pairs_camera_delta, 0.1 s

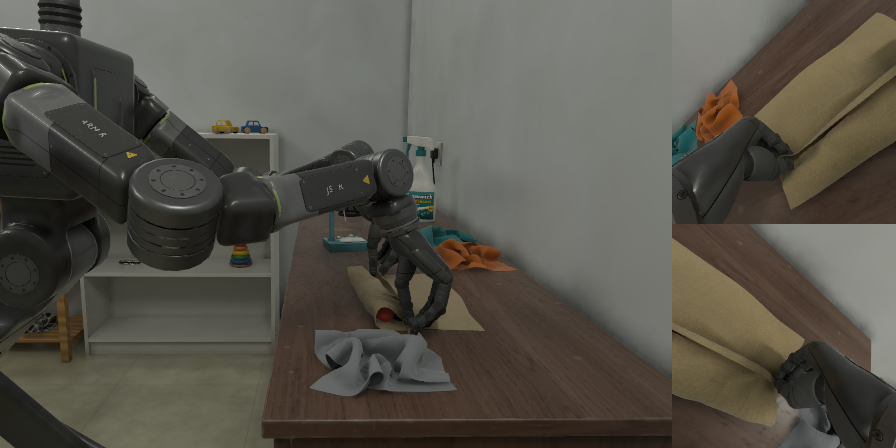R 113 141 825, -26 95 17, 96 25 8, 0, tips 17 47 121, 22 61 125, 4 50 123, -13 52 121, -28 54 109. L 81 92 1083, -27 95 17, -96 -25 -9, 0, tips 15 -42 125, 22 -55 127, 3 -48 126, -13 -47 122, -27 -49 110. Base. Camera 1108, 1 -98 -18

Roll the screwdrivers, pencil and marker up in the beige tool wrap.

R: position x=-1 y=+0 z=+0 rotation rx=+0.1 ry=+0.0 rz=+0.3 thumb thumb_x=+1 thumb_y=+10 thumb_z=-5 index index_x=-1 index_y=-11 index_z=-4 middle middle_x=+0 middle_y=-1 middle_z=+0 ring ring_x=+0 ring_y=+0 ring_z=+0 little little_x=+0 little_y=+1 little_z=+0 | L: position x=-1 y=+0 z=+0 rotation rx=+0.1 ry=+0.0 rz=+0.2 thumb thumb_x=+1 thumb_y=-22 thumb_z=-9 index index_x=-2 index_y=+15 index_z=-6 middle middle_x=+1 middle_y=+7 middle_z=-4 ring ring_x=+0 ring_y=-1 ring_z=+0 little little_x=+0 little_y=+0 little_z=+0 | base forward=+0 left=+0 turn_left=+0.0
